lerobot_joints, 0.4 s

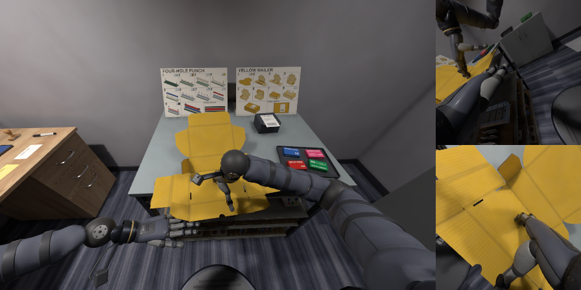R joints 53 25 -67 120 47 -102 60, 393 -32 892, -33 -12 -94, 89 31 -35, 96, tips 15 -35 107, 21 128 108, 2 128 109, -12 130 105, -31 124 84. L joints 20 77 -68 129 106 -22 -64, 267 150 818, -2 -33 -94, -23 92 -32, 30, tips 56 -104 74, 27 -143 97, 5 -153 101, -18 -142 101, -40 -123 85. Torso joints 695. Base. Head -2 44. Camera 130 -2 1410, 72 -2 -69, -3 -100 0
{"right_j1.pos": 52.6, "right_j2.pos": 24.5, "right_j3.pos": -67.2, "right_j4.pos": 119.8, "right_j5.pos": 46.7, "right_j6.pos": -102.4, "right_j7.pos": 59.8, "right_grip.pos": 100, "right_thumb_x.pos": 15.5, "right_thumb_y.pos": -35.3, "right_thumb_z.pos": 106.9, "right_index_x.pos": 20.7, "right_index_y.pos": 128.4, "right_index_z.pos": 107.6, "right_middle_x.pos": 1.6, "right_middle_y.pos": 128.1, "right_middle_z.pos": 109.4, "right_ring_x.pos": -12.5, "right_ring_y.pos": 129.9, "right_ring_z.pos": 105.5, "right_little_x.pos": -30.6, "right_little_y.pos": 124.4, "right_little_z.pos": 84.3, "left_j1.pos": 20.0, "left_j2.pos": 76.8, "left_j3.pos": -67.8, "left_j4.pos": 129.0, "left_j5.pos": 106.1, "left_j6.pos": -21.6, "left_j7.pos": -63.6, "left_grip.pos": 31, "left_thumb_x.pos": 55.8, "left_thumb_y.pos": -103.5, "left_thumb_z.pos": 74.3, "left_index_x.pos": 26.8, "left_index_y.pos": -143.4, "left_index_z.pos": 96.9, "left_middle_x.pos": 4.8, "left_middle_y.pos": -153.2, "left_middle_z.pos": 101.5, "left_ring_x.pos": -17.6, "left_ring_y.pos": -141.8, "left_ring_z.pos": 101.1, "left_little_x.pos": -39.6, "left_little_y.pos": -123.2, "left_little_z.pos": 85.3, "t1.pos": 694.9, "forward.pos": 0.0, "left.pos": 0.0, "turn_left.pos": 0.0, "pan.pos": -2.0, "tilt.pos": 44.0}

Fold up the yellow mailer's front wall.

{"right_j1.pos": 52.3, "right_j2.pos": 24.3, "right_j3.pos": -67.2, "right_j4.pos": 117.8, "right_j5.pos": 48.4, "right_j6.pos": -102.1, "right_j7.pos": 58.5, "right_grip.pos": 100, "right_thumb_x.pos": 15.4, "right_thumb_y.pos": -35.3, "right_thumb_z.pos": 106.9, "right_index_x.pos": 20.8, "right_index_y.pos": 128.3, "right_index_z.pos": 107.7, "right_middle_x.pos": 5.5, "right_middle_y.pos": 129.9, "right_middle_z.pos": 110.3, "right_ring_x.pos": -12.4, "right_ring_y.pos": 130.6, "right_ring_z.pos": 104.7, "right_little_x.pos": -31.4, "right_little_y.pos": 125.2, "right_little_z.pos": 83.5, "left_j1.pos": 29.4, "left_j2.pos": 76.9, "left_j3.pos": -64.2, "left_j4.pos": 131.6, "left_j5.pos": 108.2, "left_j6.pos": -34.8, "left_j7.pos": -41.0, "left_grip.pos": 31, "left_thumb_x.pos": 56.0, "left_thumb_y.pos": -103.4, "left_thumb_z.pos": 74.4, "left_index_x.pos": 27.1, "left_index_y.pos": -143.6, "left_index_z.pos": 96.4, "left_middle_x.pos": 4.8, "left_middle_y.pos": -152.7, "left_middle_z.pos": 102.5, "left_ring_x.pos": -17.7, "left_ring_y.pos": -145.9, "left_ring_z.pos": 96.2, "left_little_x.pos": -39.4, "left_little_y.pos": -121.8, "left_little_z.pos": 86.7, "t1.pos": 694.4, "forward.pos": 0.0, "left.pos": 0.0, "turn_left.pos": 0.0, "pan.pos": -1.9, "tilt.pos": 44.0}
